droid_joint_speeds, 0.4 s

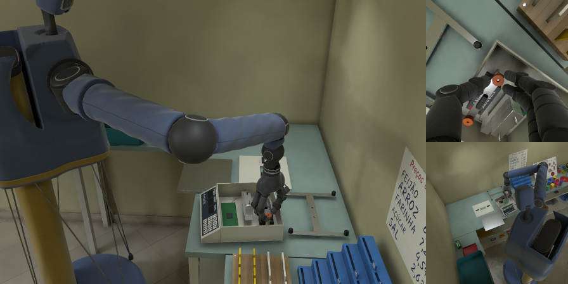R joints 106 74 -123 106 -72 -1 -65, 627 -600 90, 1 0 -100, -100 -10 -1, 25, tips 0 -25 177, 15 23 178, -15 22 178. Torso joints 746. Base. Camera -78 -1553 1048, 39 78 -49, 89 -45 -1

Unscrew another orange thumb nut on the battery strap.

[-0.09, 0.01, 0.11, -0.02, -0.03, 0.00, 1.81, 0.84, 0.000, 0.000, 0.000, 0.000, 0.000, 0.000, 0.000, 0.000, 0.000, 0.005, 0.000, 0.000, 0.000]
